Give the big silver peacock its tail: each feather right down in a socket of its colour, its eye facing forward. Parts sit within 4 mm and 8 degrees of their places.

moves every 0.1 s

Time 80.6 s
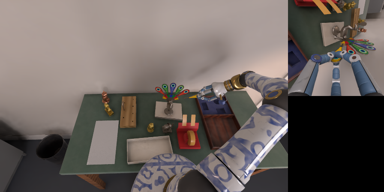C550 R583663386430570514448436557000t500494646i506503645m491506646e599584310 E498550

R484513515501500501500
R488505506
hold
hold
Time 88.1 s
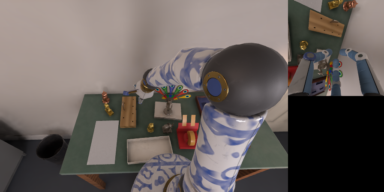C550 R495642372482586547525457587024t500480647i517510646m482510646e534535285 E498550

R448506504501514499500e460509511
R448509505501515499500e455511511
R451515506502514499500
R459524506502511500500
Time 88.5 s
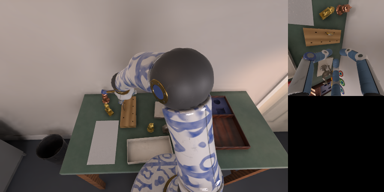C550 R476646374493586551540456580024t500480647i517510646m482510646e516540291 E498550

R472534506501508500500
R484540507501504500500
R493543507
R498540505
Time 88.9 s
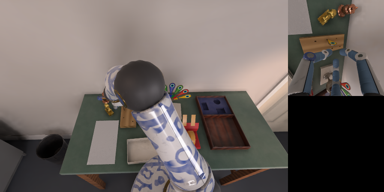C550 R468664378497585552545455577024t500480647i517510646m482510646e499550297 E498550

R500532504
R501522503
R501510501
hold
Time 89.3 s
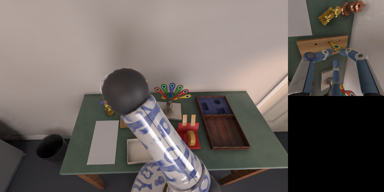C550 R468672379497585552545455577024t500480647i517510646m482510646e492556299 E498550

hold
R500500500
hold
R500501500
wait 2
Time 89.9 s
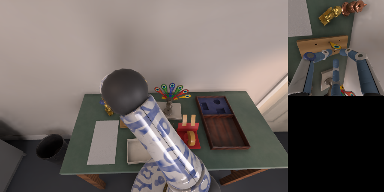C550 R468672379497585552545455577024t500480647i517510646m482510646e492556299 E498550

hold
R498504504500502500500
R496509509
R497516512500502500500
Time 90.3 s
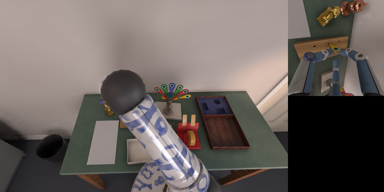C550 R467675381498585552547455576024t500480647i517510646m482510646e490558300 E498550

R500520513
R500519512
R500515509t500503500i498499500m502499500
R500509505t500505500i496498500m504498500
